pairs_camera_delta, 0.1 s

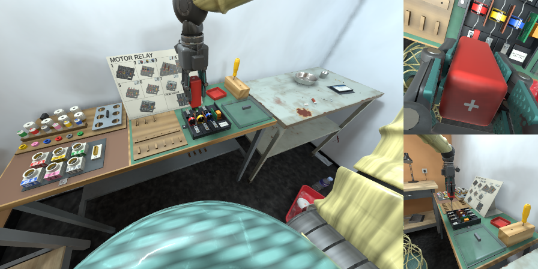R -26 -157 493, 0 68 74, 91 -30 28, 42. Camera 482, 0 -67 -74

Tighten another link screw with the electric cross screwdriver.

position x=+19 y=-11 z=-1 rotation rx=+0.0 ry=+0.7 rz=+0.8 grip=-10
